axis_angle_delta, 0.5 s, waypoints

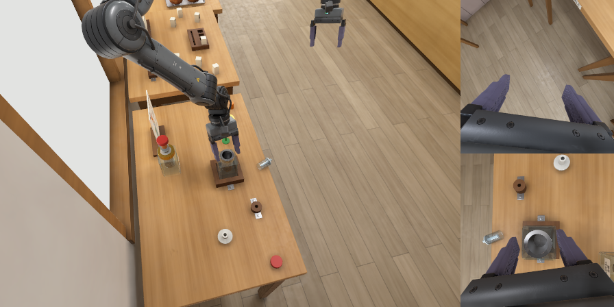R 277 -467 145, 32 -30 -90, -68 -73 0, 67. L 467 69 297, 24 -39 -89, -96 6 -28, 94. Base. Camera 485 -956 944, -21 51 -83, 92 39 1

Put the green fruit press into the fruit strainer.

right position: -0.5 1.1 1.4; rotation: 0.40 0.20 0.90 1.1; gripper: 6.7
base: 0.0 0.0 0.0
